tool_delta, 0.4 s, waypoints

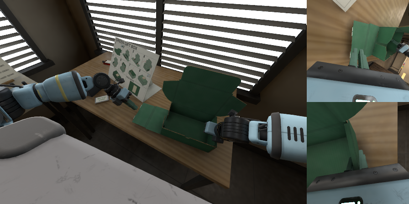R 286 514 256, 9 91 41, 93 6 -36, 9. L -101 461 375, 62 78 -10, 70 -61 -38, 6. Base. Head 22 48. Camera 538, 0 74 67, 100 0 0

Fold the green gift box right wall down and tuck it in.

R499501500505500502491 L490457534486501501505 B500500500
